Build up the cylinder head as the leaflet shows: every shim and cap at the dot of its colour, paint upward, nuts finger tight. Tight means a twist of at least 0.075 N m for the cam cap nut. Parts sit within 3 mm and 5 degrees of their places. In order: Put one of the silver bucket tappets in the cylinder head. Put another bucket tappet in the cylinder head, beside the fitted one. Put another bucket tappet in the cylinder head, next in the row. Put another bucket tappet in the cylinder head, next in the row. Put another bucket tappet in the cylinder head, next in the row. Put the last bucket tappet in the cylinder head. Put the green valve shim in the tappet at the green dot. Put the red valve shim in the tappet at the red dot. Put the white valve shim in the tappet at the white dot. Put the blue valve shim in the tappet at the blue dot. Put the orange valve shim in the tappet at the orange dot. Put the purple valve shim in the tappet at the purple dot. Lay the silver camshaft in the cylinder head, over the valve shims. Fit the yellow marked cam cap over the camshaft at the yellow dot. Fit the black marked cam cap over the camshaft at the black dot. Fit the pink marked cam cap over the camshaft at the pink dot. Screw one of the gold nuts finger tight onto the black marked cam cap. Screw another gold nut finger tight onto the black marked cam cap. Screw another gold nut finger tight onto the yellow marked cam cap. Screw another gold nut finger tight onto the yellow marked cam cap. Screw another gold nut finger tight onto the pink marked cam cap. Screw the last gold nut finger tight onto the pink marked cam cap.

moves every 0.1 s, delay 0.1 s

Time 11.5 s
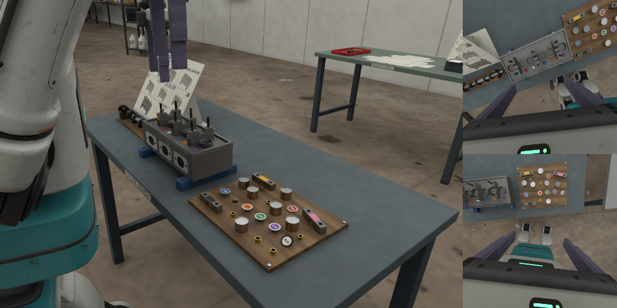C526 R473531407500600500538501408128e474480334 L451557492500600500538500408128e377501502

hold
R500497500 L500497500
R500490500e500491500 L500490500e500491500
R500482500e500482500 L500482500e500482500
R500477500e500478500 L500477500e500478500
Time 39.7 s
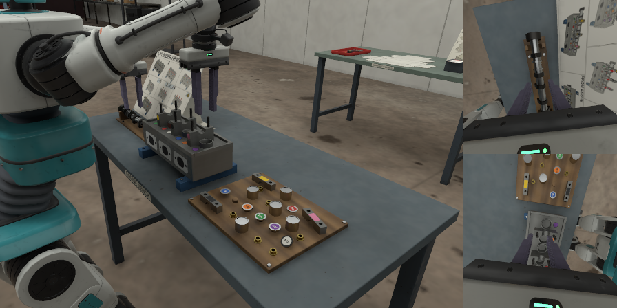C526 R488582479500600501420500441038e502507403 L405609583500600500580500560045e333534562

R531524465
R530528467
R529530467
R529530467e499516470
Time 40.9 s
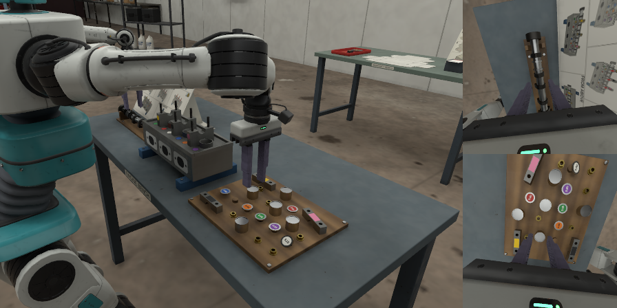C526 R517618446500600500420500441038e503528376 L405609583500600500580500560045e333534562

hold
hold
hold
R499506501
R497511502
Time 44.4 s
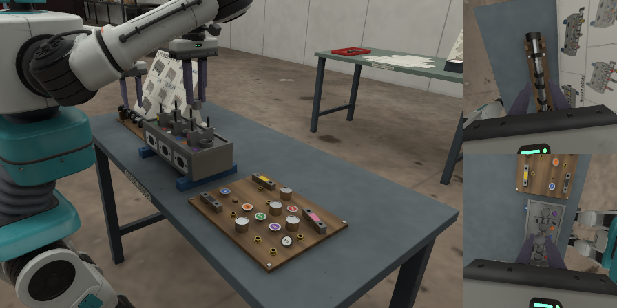C526 R474576493500600499419499441030e498503420 L405609583500600500580500560045e333534562

R466501538
R468508536
R471518532
R480529522
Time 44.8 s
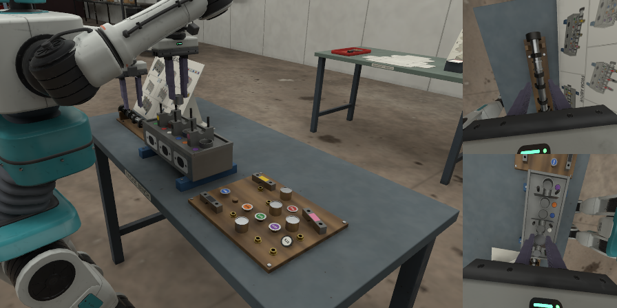C526 R458580511500600499419499441030e487505443 L405609583500600500580500560045e333534562

R490536512e495513515
R497531504
R499521501
R500510500
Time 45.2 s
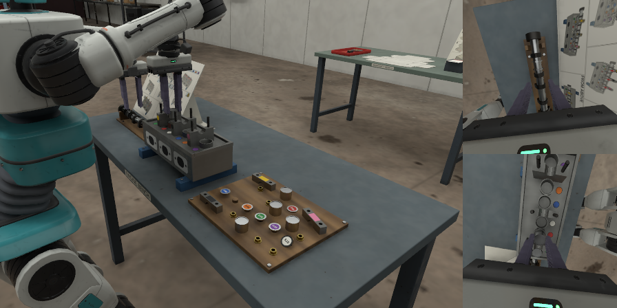C526 R455592514500600500420500441030e486510447 L405609583500600500580500559045e333534562

hold
R501500500
R501500500
hold
hold
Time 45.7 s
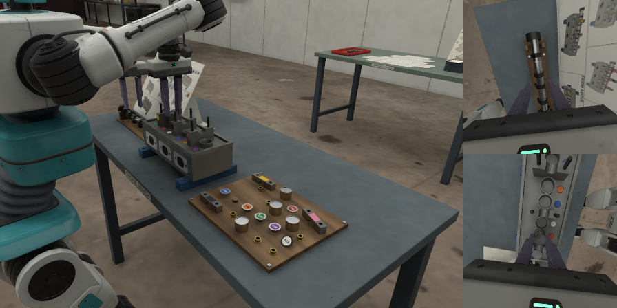C526 R455593514500600500420500441030e486510447 L405609583500600500580500560045e333534562

R500503500
R500506500
R500508500
R500508500
R500508500
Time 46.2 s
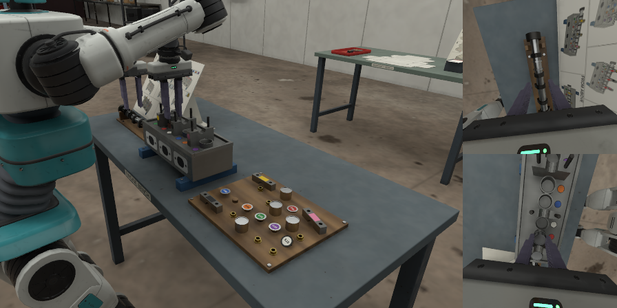C526 R455596514500600500420500441030e486512448 L405609583500600500580500560045e333534562

R500509500
R500506500
hold
hold
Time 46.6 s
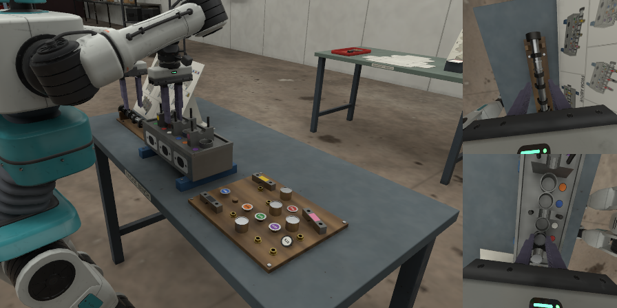C526 R455599514500600500420500441030e486513448 L405609583500600500580500560045e333534562

R500500500500500500510
R500500500500500500508
hold
hold
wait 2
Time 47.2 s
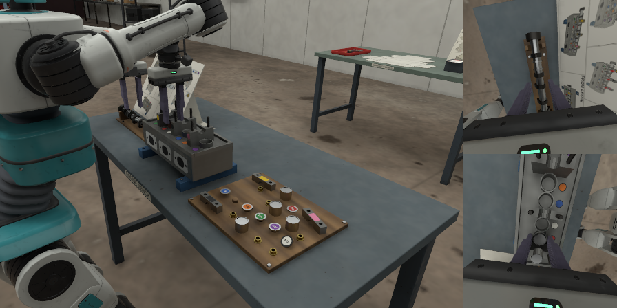C526 R455599514500600500420500441038e486513448 L405609583500600500580500560045e333534562

hold
hold
R500491500
R501481500
R504468497
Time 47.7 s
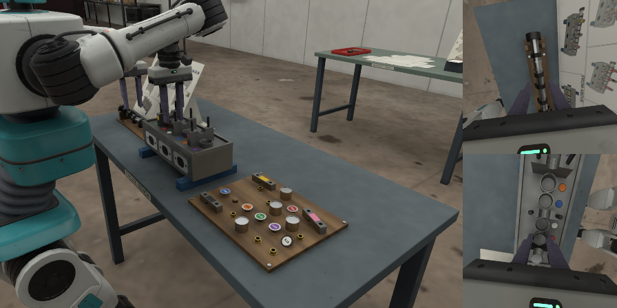C526 R455597514500600500420500441038e486512448 L405609583500600500580500560045e333534562

R509461493
R520467483500500500500
R532479473
R538490467
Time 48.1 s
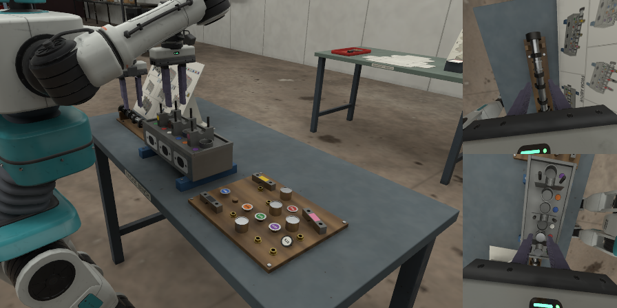C526 R460583510500600500419500441038e489506441 L405609583500600500580500560045e333534562

R540497466e519498460
R541500466
R541500466
R541501466
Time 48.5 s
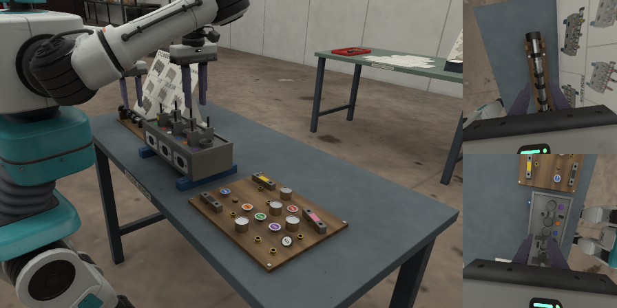C526 R480580494500600501419500441038e499506419 L405609583500600500580500560045e333534562

R540503466
R540507466
R539512467e506510465
R539517468e504511468
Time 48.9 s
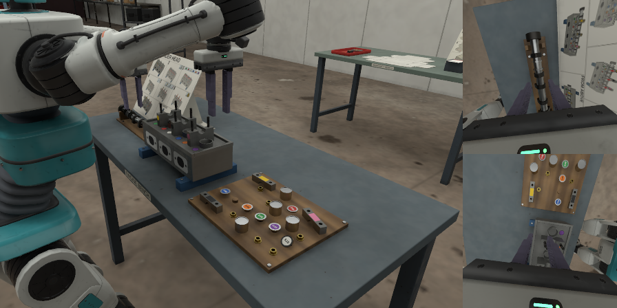C526 R498582479500600500419500441038e503511402 L405609583500600500580500560045e333534562

R538520469e503513471
R537523470
R536525470
R535526470
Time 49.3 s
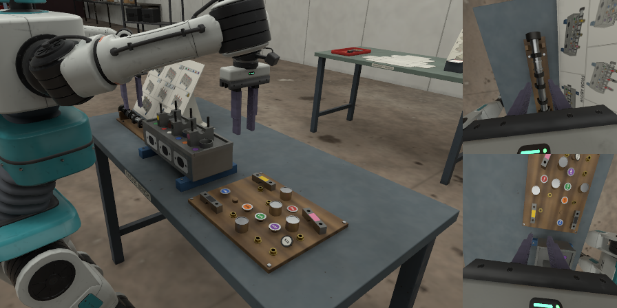C526 R512590467500600500420500441038e504516392 L405609582500600500580500560045e332534562

R535526471
R535526471
R534527472
R529531476e500510493
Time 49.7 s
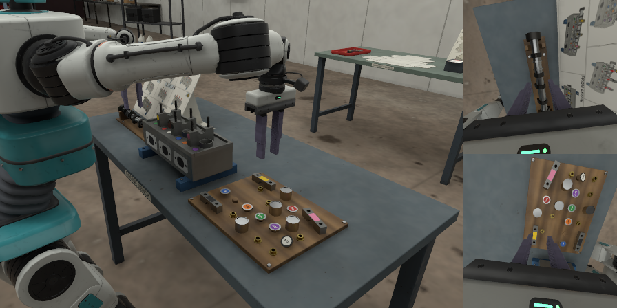C526 R530603452500600500419500441038e504524382 L405609583500600500580500560045e332534562

R522533482
R513528490
R505521496
R501510499
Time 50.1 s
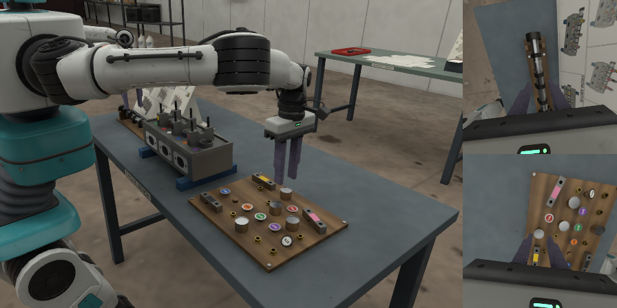C526 R538615445500600500419500441038e504527381 L405609583500600500580500560045e333534562

R500502500
hold
hold
hold
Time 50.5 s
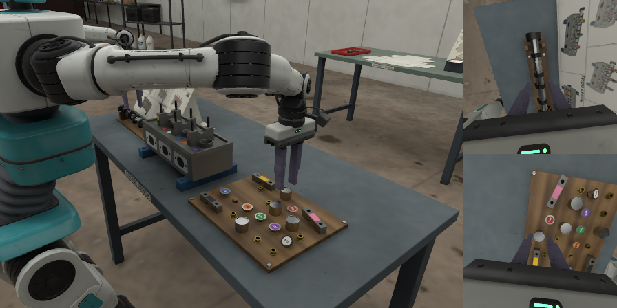C526 R538618445500600500419500441038e505528382 L405609583500600500580500560045e333534562

R501506500
R502511501
R502513501
R501510501
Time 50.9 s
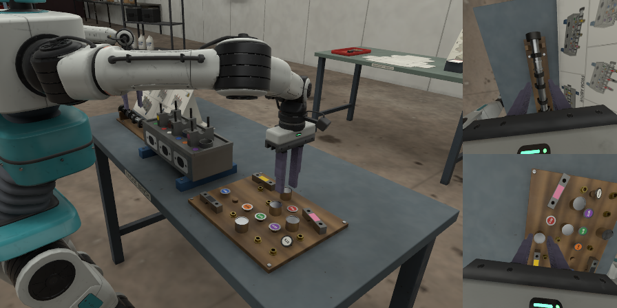C526 R539622445500600500419500441038e505530383 L405609583500600500580500560045e333534562

R499506500
hold
hold
R500500500500500500462
hold
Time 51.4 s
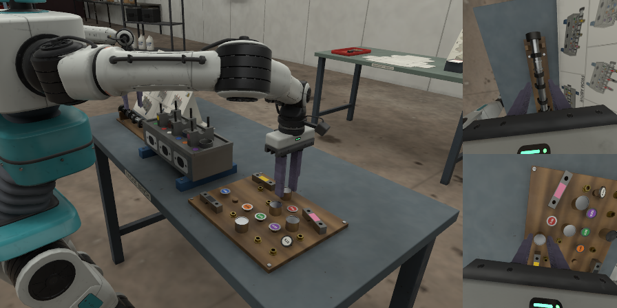C526 R539623445500600500419500441038e505530383 L405609583500600500580500560045e333534562

hold
hold
hold
hold
R500490500
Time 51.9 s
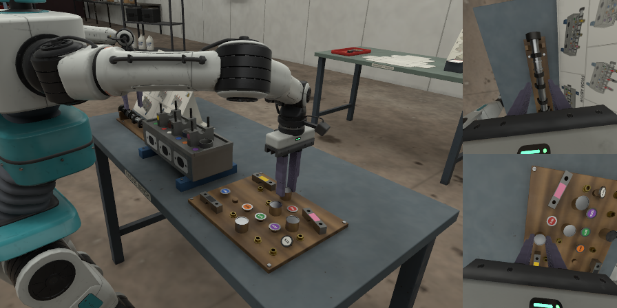C526 R539623445500600500419500441030e505530383 L405609583500600500580500560045e333534562

R500479501
R496466504
R489459508
R478460517e498482502
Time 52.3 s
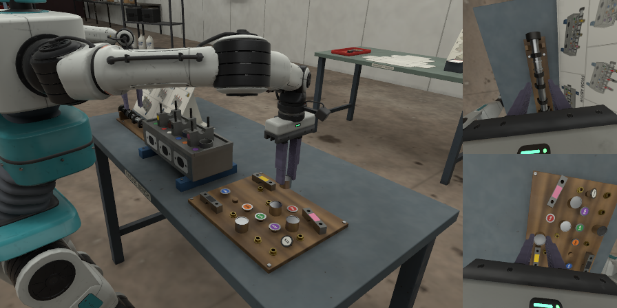C526 R536610447501600500419501441030e504526381 L405609582500600500580500560045e333534562

R468466524
R464469528
R464470529
R464470529
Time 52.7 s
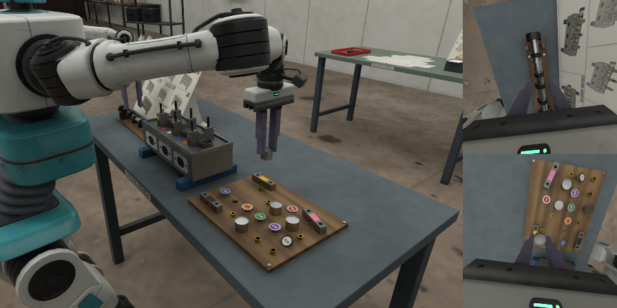C526 R522595459501600500419500441030e504519386 L405609583500600500580500560045e333534562

R463470529
R463471529e498481524
R463472529e496479526
R461476530e495482529
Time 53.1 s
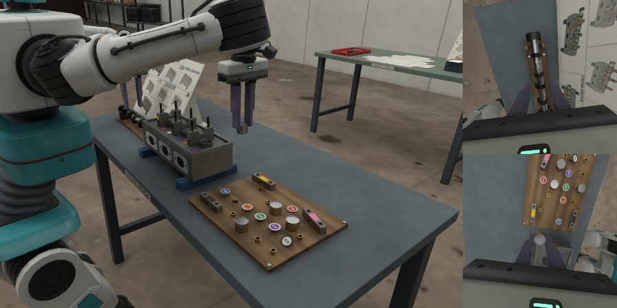C526 R505582472501600500419500441030e503511397 L405609583500600500580500560045e333534562

R460481532e494485532
R459486533e493486535
R457491534e491488537
R456497534e489491539
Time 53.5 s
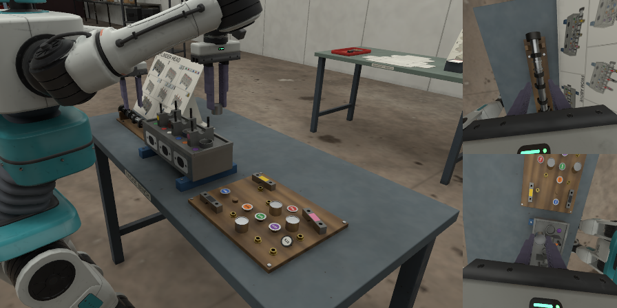C526 R489576484500600499419500441030e501506408 L405609583500600500580500560045e333534562

R457500534e486493540
R457500534e484494540
R459501533e483496538
R467506527
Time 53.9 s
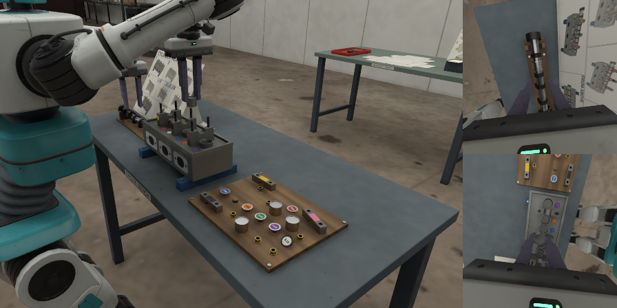C526 R468576501500600499419500441030e493502431 L405609583500600500580500560045e333534562

R476514519
R487527510
R496537503
R500533500
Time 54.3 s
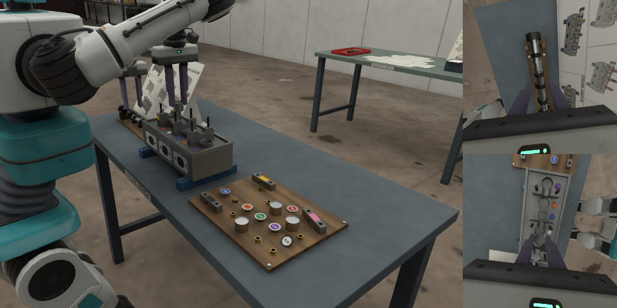C526 R461587506500600499419500441030e491506439 L405609583500600500580500560045e333534562

R501523500
R501511500
R500504499
hold
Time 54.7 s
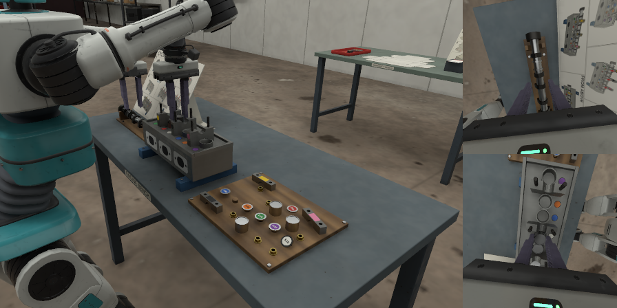C526 R461593506500600500419500441030e491509440 L405609583500600500580500560045e333534562

hold
hold
R500502501
R500505501
R500507500
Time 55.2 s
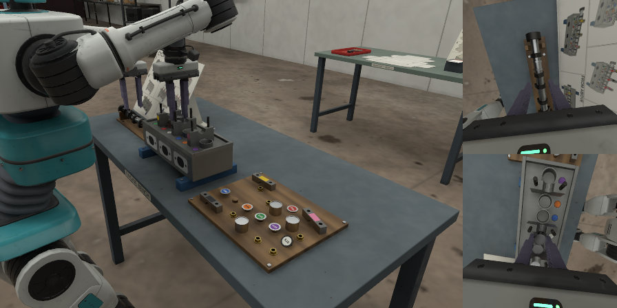C526 R461594506500600500419500441030e491510440 L405609583500600500580500560045e333534562

R500508500
R500509500
R500509500
R500506500
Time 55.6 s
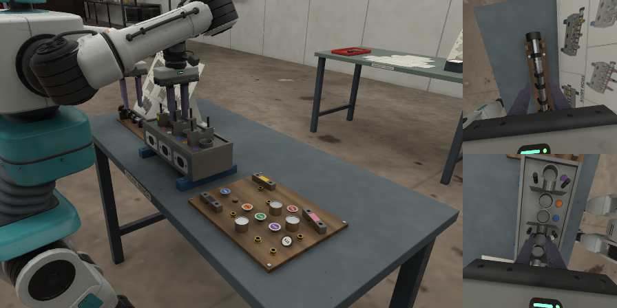C526 R461598506500600500419500441030e492512441 L405609583500600500580500560045e333534562

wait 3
R500500500500500500510
R500500500500500500508
hold
hold
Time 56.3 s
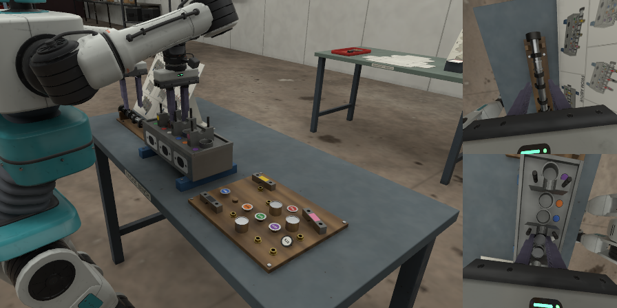C526 R461599506500600500419500441030e492512441 L405609583500600500580500560045e333534562

hold
hold
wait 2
R500490500
R500479500e497487496
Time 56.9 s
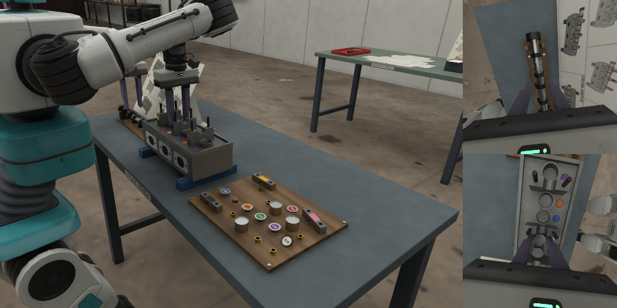C526 R461597506500600500420500441038e492512440 L405609583500600500580500560045e333534562

R500467500
R501460499
R506464493
R513475485
